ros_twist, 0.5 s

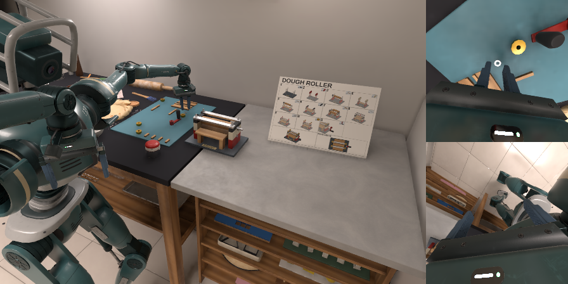R 199 -120 1133, 0 -1 -100, -84 -54 1, 110. L 223 750 941, 0 0 -100, -84 -55 0, 26. Base. Camera 628 -593 1573, -16 84 -52, 98 18 0

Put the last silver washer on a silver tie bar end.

right_twist: {linear: {x: 0.000, y: 0.000, z: 0.000}, angular: {x: 0.00, y: 0.00, z: 0.00}}
right_gripper: {position: 0.110}
left_twist: {linear: {x: 0.000, y: -0.001, z: -0.041}, angular: {x: 0.00, y: 0.00, z: 0.00}}
left_gripper: {position: 0.026}
cmd_vel: {linear: {x: 0.000, y: 0.000}, angular: {z: 0.000}}
